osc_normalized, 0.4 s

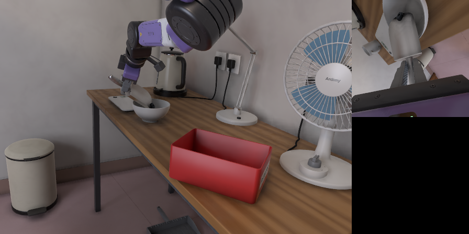R 198 588 142, -43 56 -71, 14 -74 -66, 16. Camera 595 -349 370, -21 93 -31, 97 24 7

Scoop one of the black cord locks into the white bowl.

[0.108, -0.006, 0.043, 0.108, 0.417, -0.152, 1.00]
